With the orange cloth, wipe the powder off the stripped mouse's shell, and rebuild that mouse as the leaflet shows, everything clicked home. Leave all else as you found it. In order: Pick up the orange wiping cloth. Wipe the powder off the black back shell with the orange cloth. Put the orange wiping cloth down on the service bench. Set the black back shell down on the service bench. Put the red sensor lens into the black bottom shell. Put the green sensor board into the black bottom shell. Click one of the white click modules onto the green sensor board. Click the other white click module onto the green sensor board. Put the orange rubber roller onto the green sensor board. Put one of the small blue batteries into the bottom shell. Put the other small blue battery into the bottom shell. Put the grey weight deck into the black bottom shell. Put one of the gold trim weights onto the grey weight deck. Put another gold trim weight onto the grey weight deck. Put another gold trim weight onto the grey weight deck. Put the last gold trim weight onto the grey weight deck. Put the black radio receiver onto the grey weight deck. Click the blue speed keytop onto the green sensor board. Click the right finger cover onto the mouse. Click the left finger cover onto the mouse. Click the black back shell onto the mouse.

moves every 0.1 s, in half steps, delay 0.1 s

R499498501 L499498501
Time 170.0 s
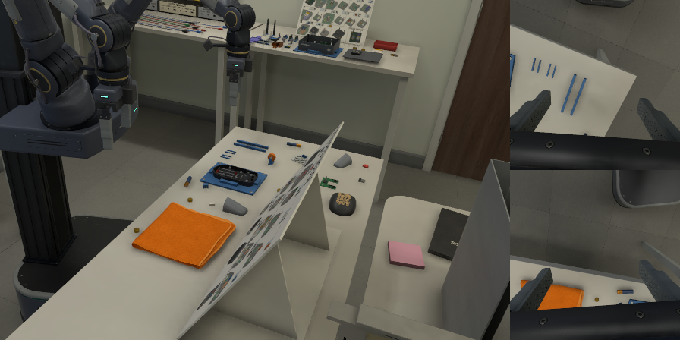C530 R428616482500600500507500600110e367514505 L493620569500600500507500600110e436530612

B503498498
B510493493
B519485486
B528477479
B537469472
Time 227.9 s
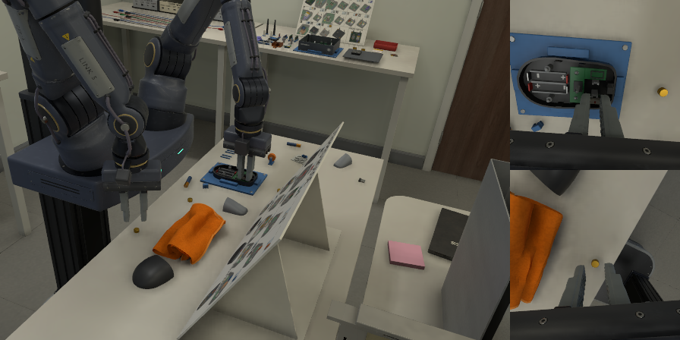C530 R446644443500600500401500484024e409517439 L503648499500600500593500463012e485526541

L499502503
L499500503
hold
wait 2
L499500503500500500510
L499500503500500500505
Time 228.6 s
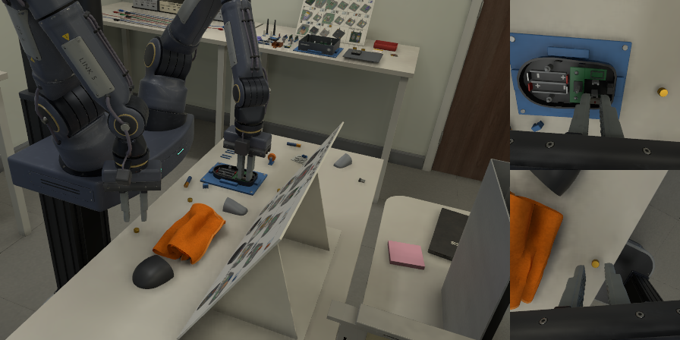C530 R446644443500600500401500484024e408517439 L503648499500600500593500463012e485526541

hold
hold
L498500501
hold
L500484500
L504460499
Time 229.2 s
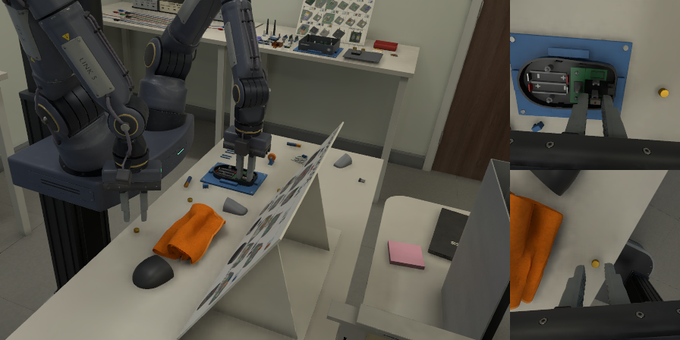C530 R446644443500600500401500484024e408517439 L503648499500600500593500463017e484525541

L518454487489508504500
L544468464469522514500e551512560
L569486450465538520500
L584494445472554517500
L585498446485564510500
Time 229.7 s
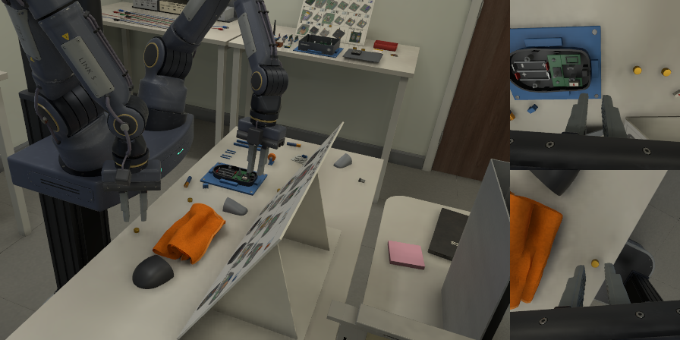C530 R446644443500600500401500484024e409517439 L514640491488598483584501446017e498531552

L587498448491568505500
L582500452494566502500
L575502456496562501500
L554508469498546501500
L532518482500526500500
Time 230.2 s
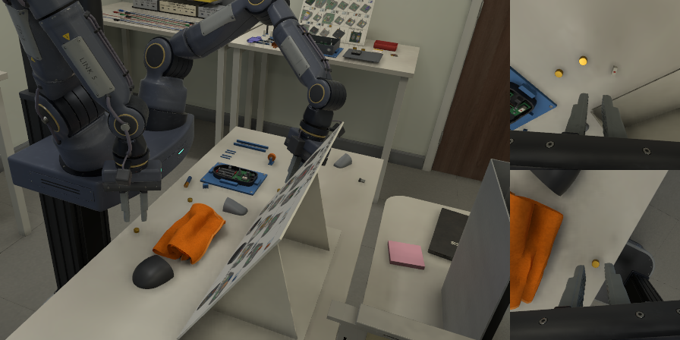C530 R446644443500600500401500484024e408517439 L535641479475596489541500409017e512551544

L512520493499510498500
hold
hold
L499500503500500500500
hold
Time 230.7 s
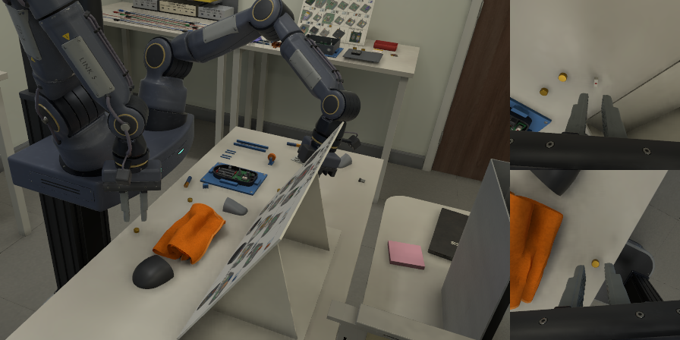C530 R446644443500600500401500484024e408517439 L538644477474596490534500406017e513555542

hold
L500516500500496500500
L501534502500494500500
L501542502
L499534503
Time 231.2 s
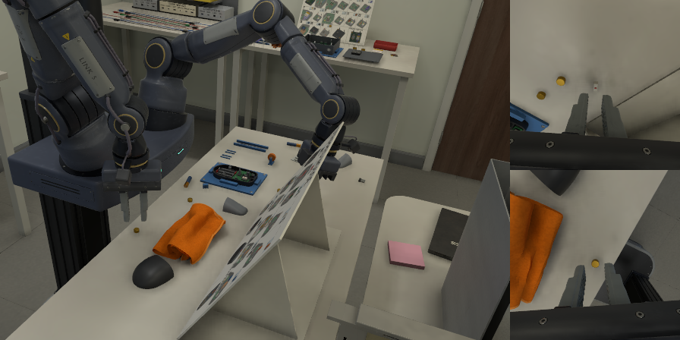C530 R446644443500600500401500484024e408517439 L538649477474596490536500407017e514558541

L498518501
hold
hold
L499498503500500500483
hold
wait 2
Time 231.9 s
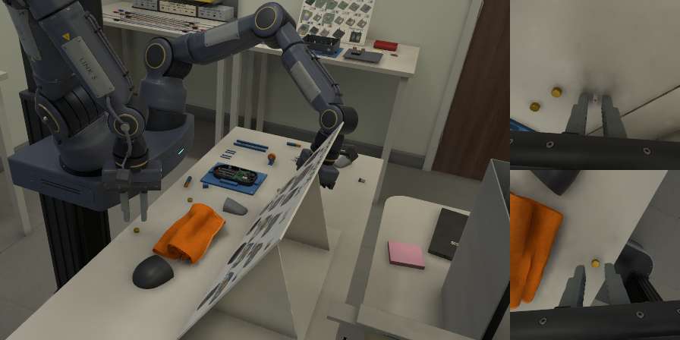C530 R446644443500600500401500484024e408517439 L538652477474596490536500407017e515559540

hold
hold
hold
hold
L505476507
L515456516
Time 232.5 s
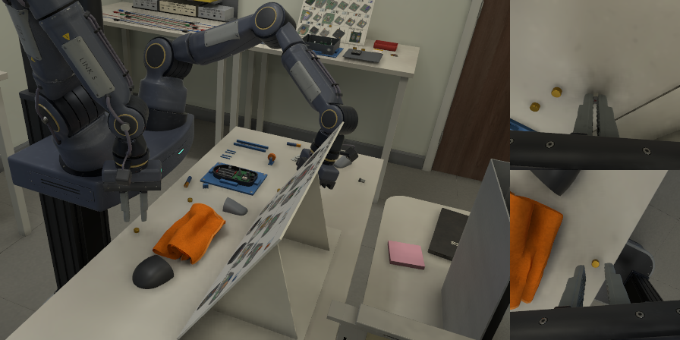C530 R446644443500600500401500484024e408517439 L538651477474596490536500407005e515558541

L524466525
L528492530
L522512524
L512520515
L502524506
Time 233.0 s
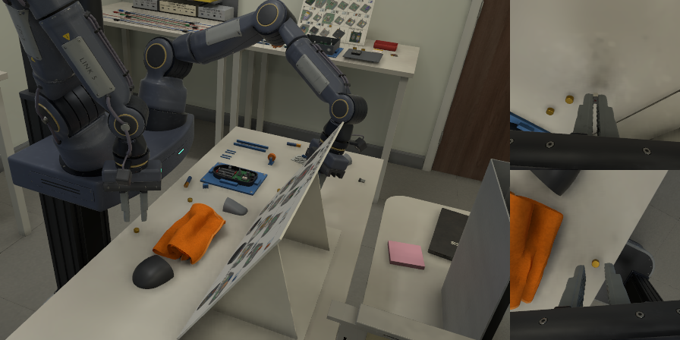C530 R446644443500600500401500484024e409517439 L544649483474596490536500407005e516558544

L501522502
L500512500499500498500
L498504501
hold
hold
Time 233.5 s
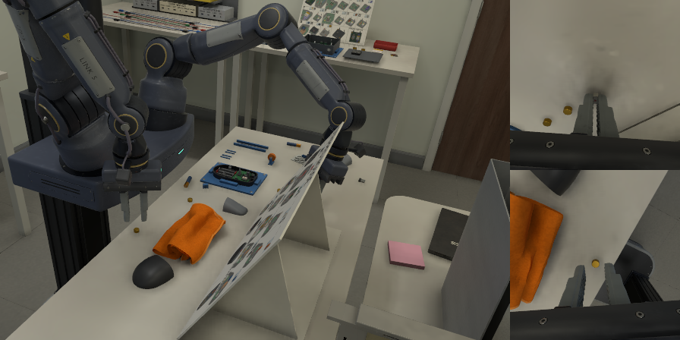C530 R446644443500600500401500484024e408517439 L544652483474596490536500407005e516560544

hold
L499498503500500500513
hold
hold
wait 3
R507486506 L499486503
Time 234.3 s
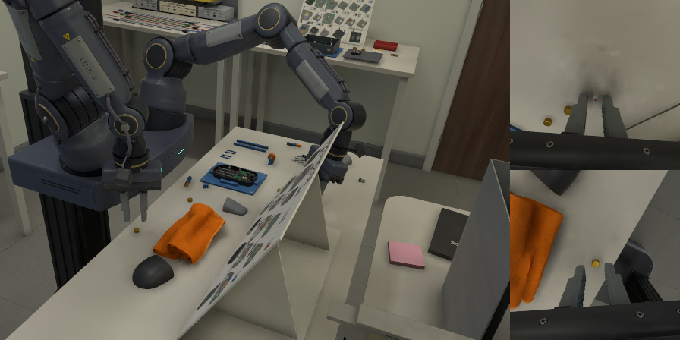C530 R446644443500600500401500484024e408517439 L544652483474596490536500407018e516560544

R518462514 L499460509500498500500
R544458532 L498450535501490497538
R576476554 L499462575502476493500
R602494571 L500482607505466492500
R611498578 L499490622507462491500
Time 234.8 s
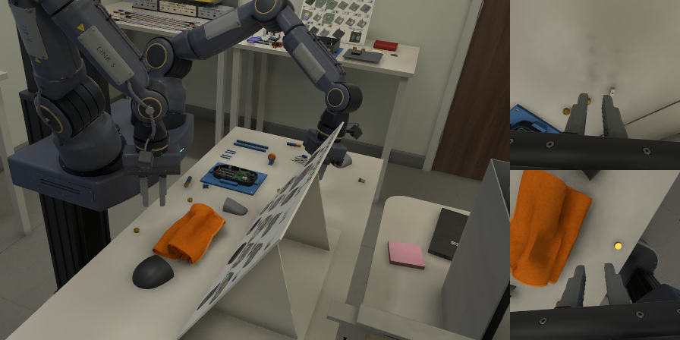C530 R461638453500600500401500483024e415517439 L544644496480597488549500413025e513548555

R609498578 L497490623507464491500
R606500575 L497490621507464491500e460444562
R608500577 L496490624507462491500e457450557
R610500576 L496492624508462493500e458458552
R608498575 L497492621509464495500
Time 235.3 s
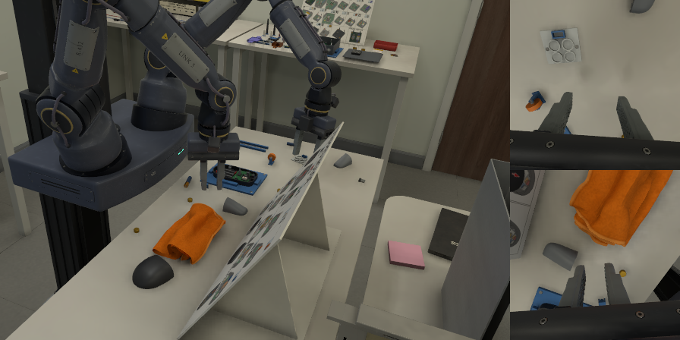C530 R489638473499600500401499484024e443524442 L544642528492599490575499434056e502533572

R608498575 L497490623511464494500
R607498573 L497490621511464494500
R607500573 L496492619511464494500
R607500573 L496492607509468496500
R608500575 L495492589509474496500
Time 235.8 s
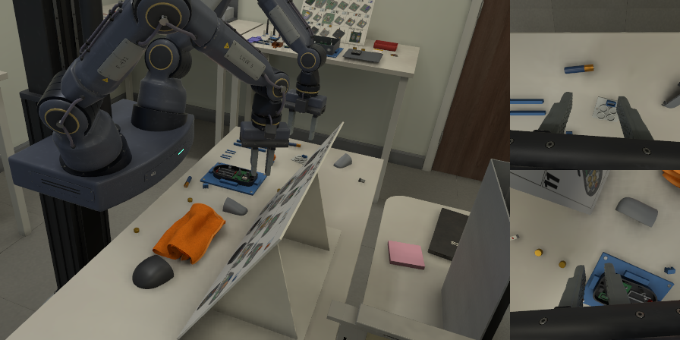C530 R518638492499600500401499484024e465536454 L543640559499600496592499462056e492527583

R607498568 L494494564508480499500
R610498559 L496496540504488500500
R600498515501492497500 L498496522502494499500
R565500445500478496500
R534502397500472496500
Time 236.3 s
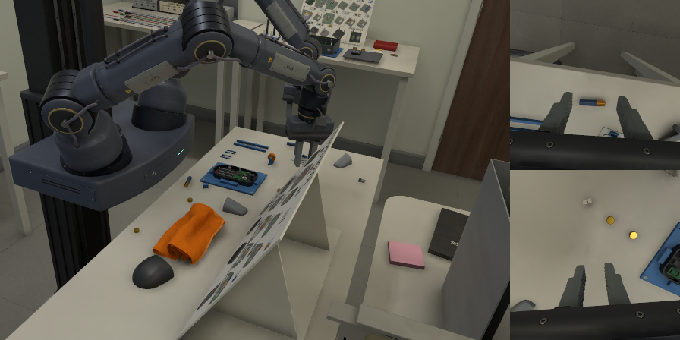C530 R543638499499600500403499477024e479551464 L543640569500600499596500472056e490525586

R513506399500476496500 L497498497
R503518428499484498500
R498530462
R496530484
R499514496
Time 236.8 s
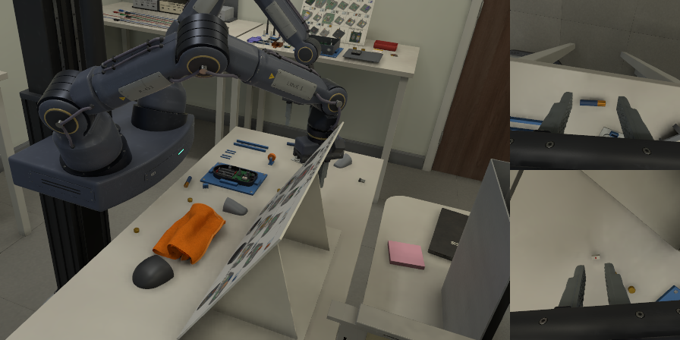C530 R545643483501600500406500465024e479554455 L543640569500600500596500471056e490525586

R497502499
hold
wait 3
R497498499 L497498497
hold
hold
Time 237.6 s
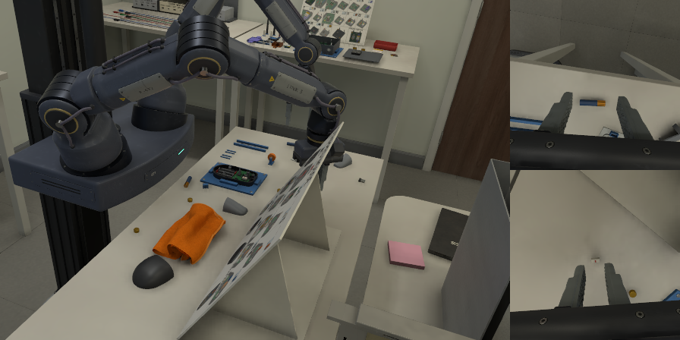C530 R545644483501600500406501465024e479554455 L543640569500600500596500471056e490525586

hold
R497516499500498500500
R497536499
R497542497
R499534498
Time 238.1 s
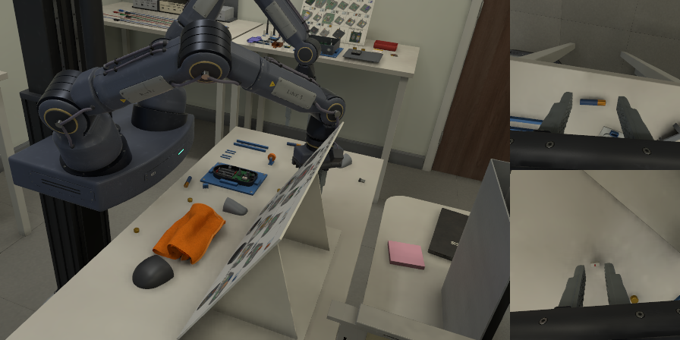C530 R545650483500600500407500464024e480557455 L543640569500600500596500471056e490525586

R497520499
hold
hold
hold
R498498501500500500476
hold
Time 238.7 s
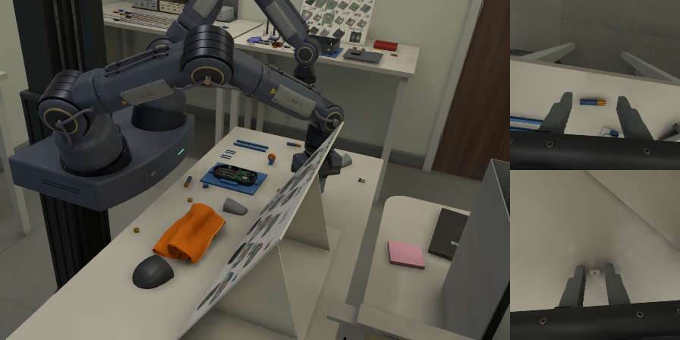C530 R545652483500600500407500464024e481558455 L543640569500600500596500471056e490525586

hold
hold
hold
hold
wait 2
R496466501
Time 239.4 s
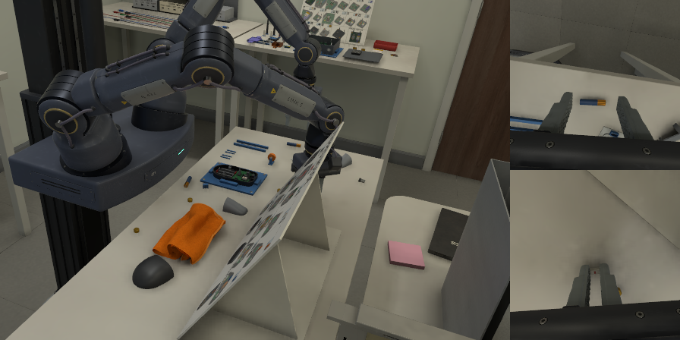C530 R545652483500600500407500464012e481558455 L543640569500600500596500471056e490525586

R493438511
R480438548 L497496499
R458458582500504500500
R427476590500526500500
R403488567500552500500
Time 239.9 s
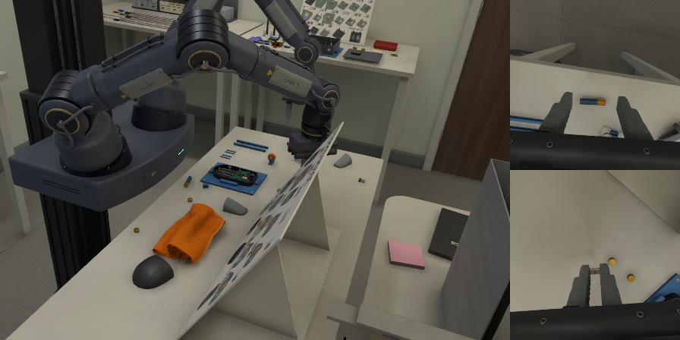C530 R540641495501600500406501467012e476547461 L543640569500600500596500471056e490525586

R383496547500568500500
R378498534501572502500
R387500528503570501500
R408506522503560501500
R443520513501536502500
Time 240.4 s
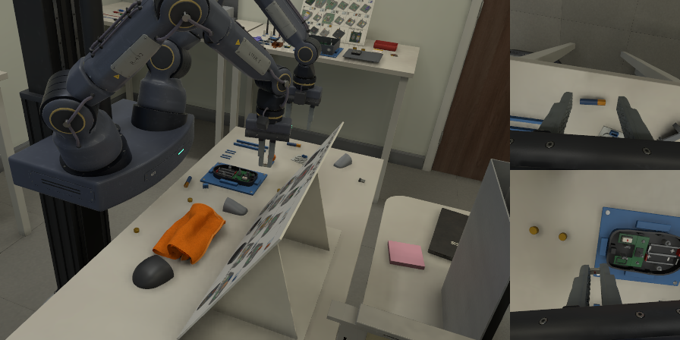C530 R511641506501600500403501525012e464532467 L543640569500600500596500471056e490525585

R472530504
R492524501
R497508499500500500500
hold
R497498499
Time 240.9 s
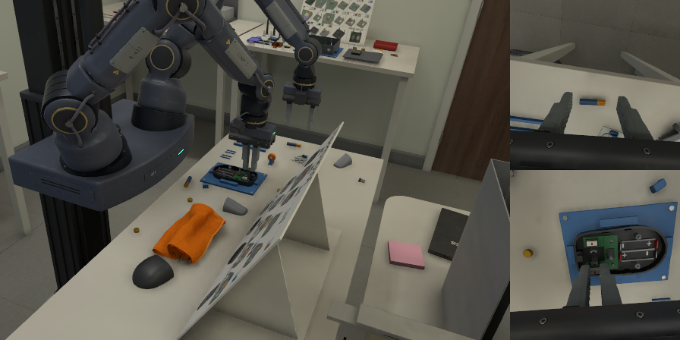C530 R506645507500600500407500536012e465532469 L543640569500600500596500471056e490525585

hold
R500504500500502500500
R502508499502504499500
R499510498
R497510499
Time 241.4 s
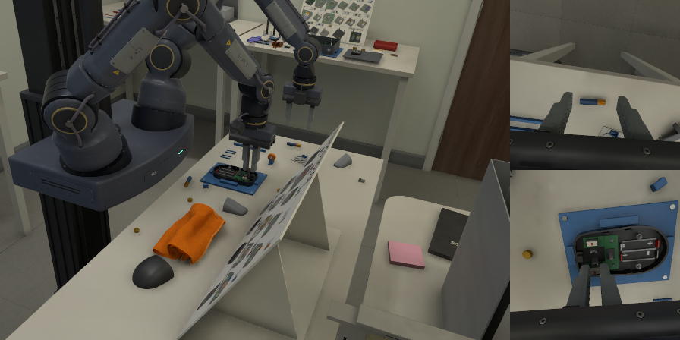C530 R506647507500600500407500537012e465533469 L543640569500600500596500471056e490525585

R497510499
R497510499
R497510499
R497514499
R497514499
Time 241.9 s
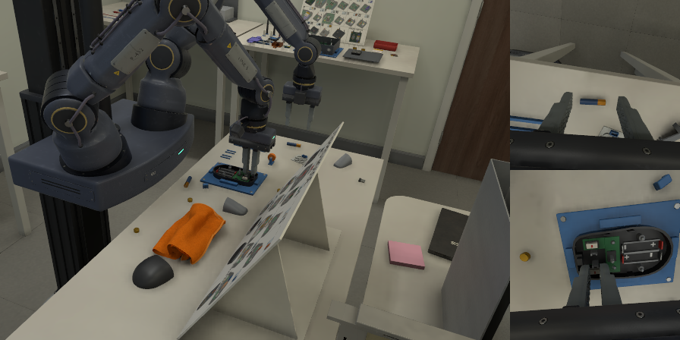C530 R506648507500600501407500537012e466534470 L543640569500600500596500471056e490525585

R497512499
R497506499
R497500499
R497498499
hold
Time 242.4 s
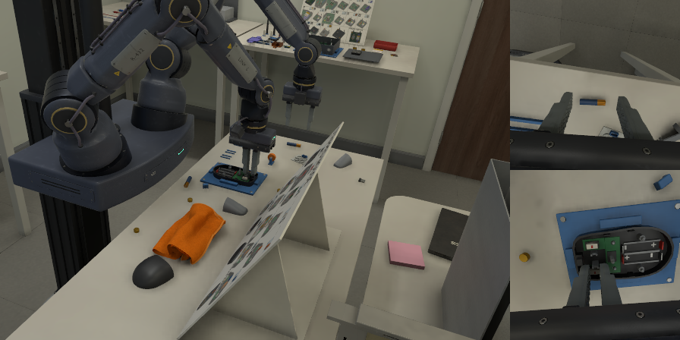C530 R506648507500600501407500537012e466534470 L543640569500600500596500471056e490525585

hold
R497498499500500500510
R497500499500500500505
hold
hold
hold
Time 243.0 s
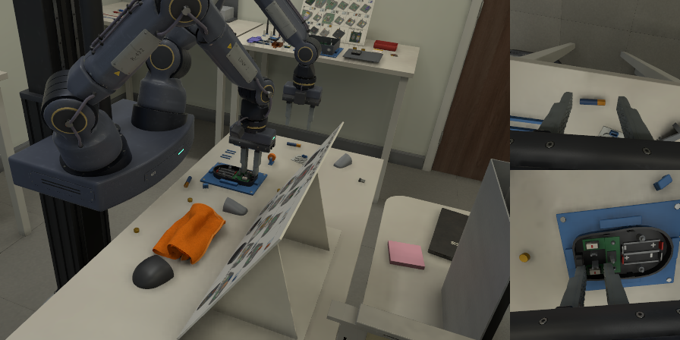C530 R506648507500600500407500537018e466534470 L543640569500600500596500471056e490525586

hold
R498484501
R501456504
R506448511500484500500
R512462521500456500503
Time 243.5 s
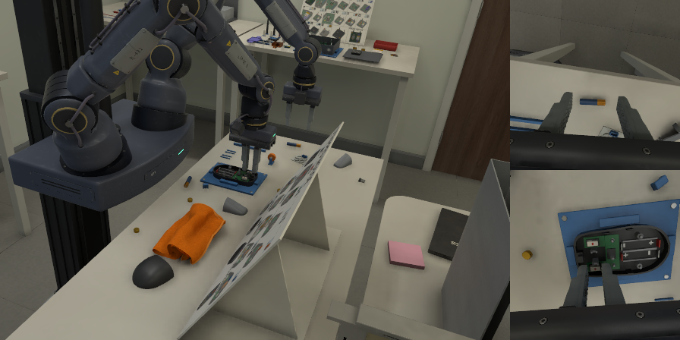C530 R507643508500600501407500536017e463531468 L543640569500600500596500471056e490525585

R518484530500436500500
R522492536500426500500
R523496538500426500500
R524496540499424498500
R524496540499424498500
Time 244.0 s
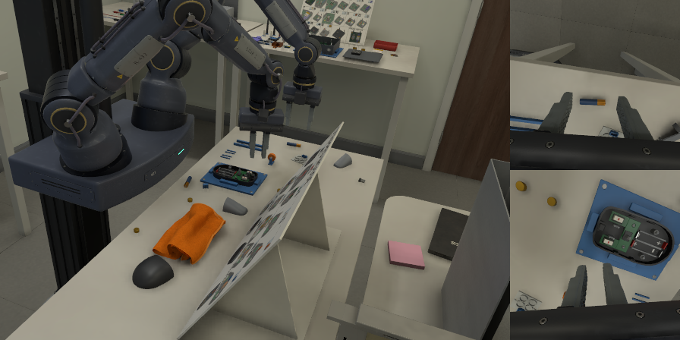C530 R512639517500600500403500478020e470537469 L543640569500600500596500471056e490525586

R523496538500424500500
R523496538502424499500
R523496538502426499500
R522496535500432500500
R518498530500442500500
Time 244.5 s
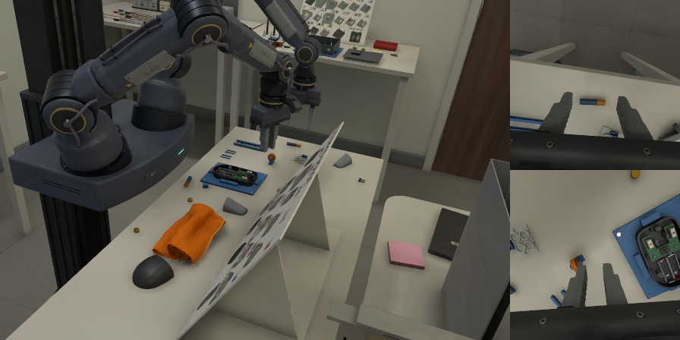C530 R519639527500600500438500421020e476546472 L543640569500600500596500471056e490525585

R513498523501456497500
R508498514501472497500
R503498507500484500500
R499498503500494500500
hold
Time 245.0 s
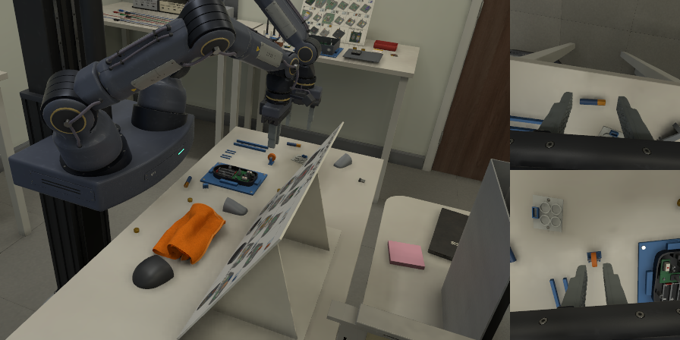C530 R522639532500600500464500407020e479549474 L543640569500600500596500471056e490525585

hold
hold
R497518499
R497536499500498500500
R497542499
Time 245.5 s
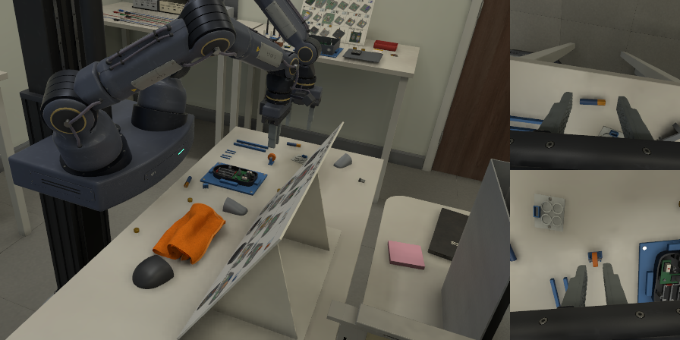C530 R522641532500600500464500407020e480550474 L543640569500600500596500471056e490525585

R498534501
R497520499
hold
hold
R497498499500500500480
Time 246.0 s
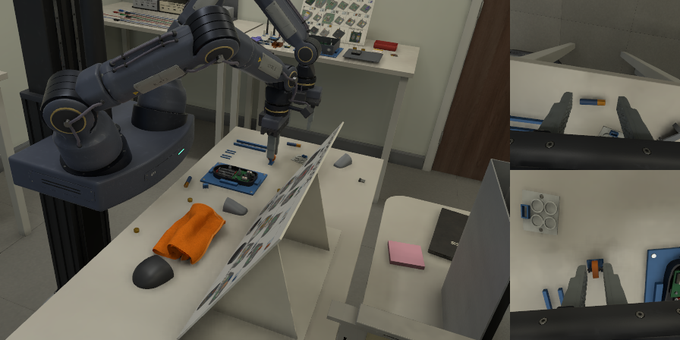C530 R522647532500600500465500406020e481553475 L543640569500600500596500471056e490525585

hold
hold
hold
hold
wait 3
R496470495
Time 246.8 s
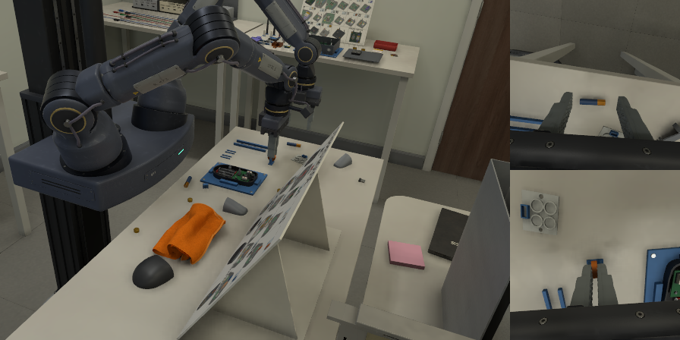C530 R522647532500600500465500406006e481553475 L543640569500600500596500471056e490525585

R490446485
R470448454
R449468423500502500500
R438482404
R437492402e455462416
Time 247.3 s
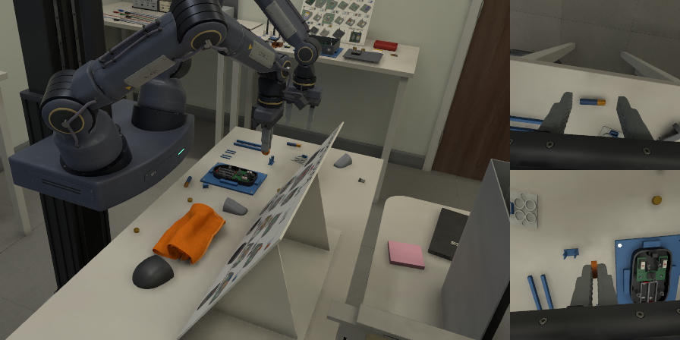C530 R513637518501600500464500407006e472541462 L543640569500600500596500471056e490525585

R446502415
R458510435
R474522459
R488528481
R496522495
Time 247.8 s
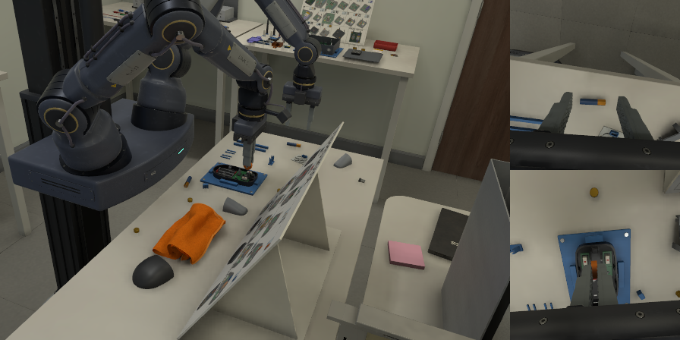C530 R504641503500600500464500407006e467538451 L543640569500600500596500471056e490525585

hold
L497498499
R498498501
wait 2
R497502499
R497506499
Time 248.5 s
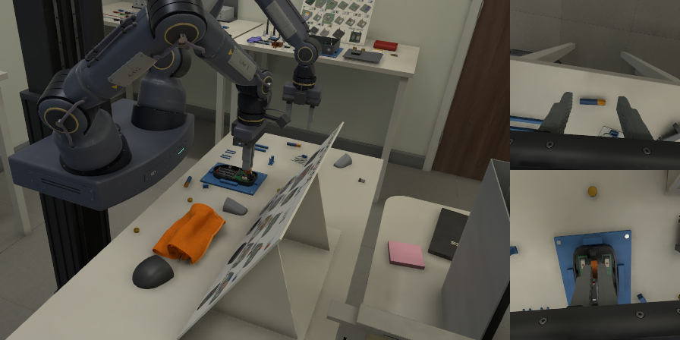C530 R504643503500600500464500407006e467539451 L543640569500600500596500471056e490525585

R498510501
R498510501
R497510499
R497508499
R497504499500502500500
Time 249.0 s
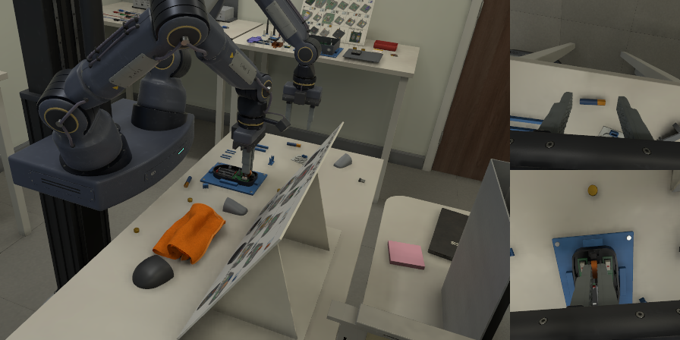C530 R504646503500600500464500407006e468540452 L543640569500600500596500471056e490525585

hold
hold
R497500499500500500510
R497500499500500500507
hold
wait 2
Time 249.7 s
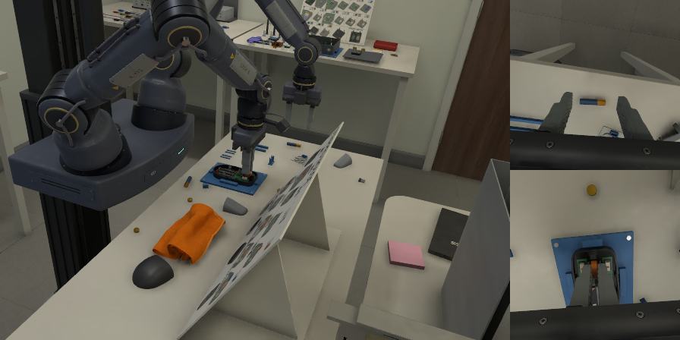C530 R504646503500600500463500407013e469540452 L543640569500600500596500471056e490525585

R498498501
R497494499 L497500497
R493472498 L493506488
R484452491500498500540 L490512478
R453456473500494500540 L489514476
R423476454500488500540 L490512480
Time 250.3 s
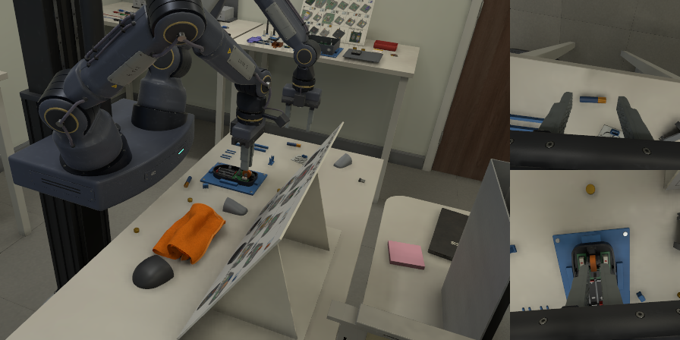C530 R502640502500600500464500407013e463535449 L542641566500600500596500471056e491526584

R401488443500486500540 L493506488
R399496442500484500534
R397498443500484500500
R399500442500484500500
R404500444500486500500
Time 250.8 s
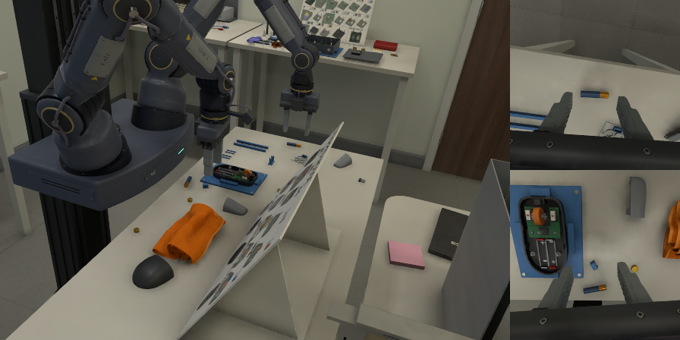C530 R477637488500600500477500403056e443525439 L541643564500600500596500471056e492526583

R412500450501488502500
R435506465501492502500
R462512478
R481510490500498500500 L500500500
R492502497500498500500
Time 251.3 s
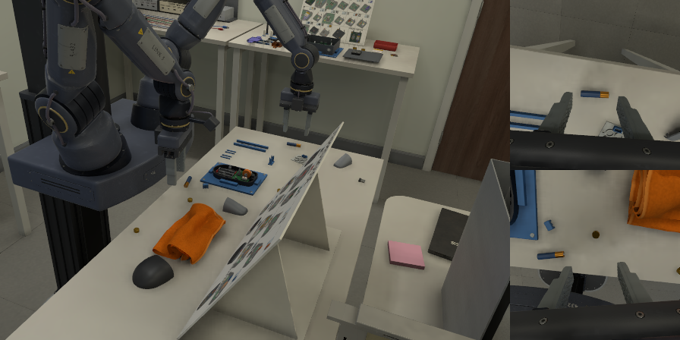C530 R461639478500600500485500401056e431522436 L541643564500600500596500471056e492526583

hold
hold
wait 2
R500500500
hold
hold
